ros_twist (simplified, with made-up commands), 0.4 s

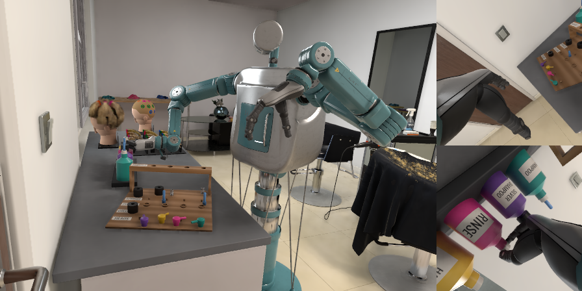R 536 -436 141, 52 -85 4, 85 52 4, 9, tips 14 31 124, 16 64 126, 6 45 63. L 438 381 338, 0 0 -100, -97 26 0, 96, tips 15 12 123, 21 -106 124, 4 -106 125. Base. Camera 976 883 476, -58 -78 -24, -81 59 6

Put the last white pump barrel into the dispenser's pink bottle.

right_twist: {linear: {x: 0.000, y: 0.000, z: 0.000}, angular: {x: 0.00, y: 0.00, z: 0.00}}
right_gripper: {position: 0.019}
right_thumb: {thumb_x: 0.001, thumb_y: -0.019, thumb_z: 0.000}
right_index: {index_x: -0.001, index_y: 0.015, index_z: 0.000}
right_middle: {middle_x: 0.000, middle_y: -0.001, middle_z: 0.014}
left_twist: {linear: {x: 0.000, y: 0.000, z: 0.000}, angular: {x: 0.00, y: 0.00, z: 0.00}}
left_gripper: {position: 0.096}
left_thumb: {thumb_x: 0.000, thumb_y: 0.000, thumb_z: 0.000}
left_index: {index_x: 0.000, index_y: 0.000, index_z: 0.000}
left_middle: {middle_x: 0.000, middle_y: 0.000, middle_z: 0.000}
cmd_vel: {linear: {x: 0.000, y: 0.000}, angular: {z: 0.000}}
